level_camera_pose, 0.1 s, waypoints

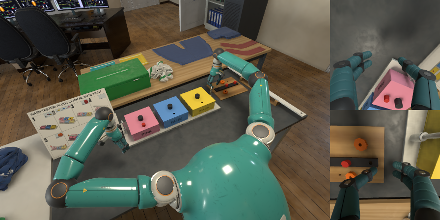R 294 763 982, 1 100 -1, -90 0 -44, 34, tips 0 -26 145, 12 25 147, -12 25 146. L -297 725 473, 0 100 0, -77 0 63, 59, tips 0 38 146, 12 -37 147, -12 -38 147. Base. Camera 850, -6 71 70, 100 9 0
R574691496501600499410500456034t500500500i500500500m500500500 L426681368500600500423500563059t500500500i500500500m500500500 B500500500

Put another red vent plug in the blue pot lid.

R573690496501600500410500456034m500499500 L426681368500600500423500564059 B500484500
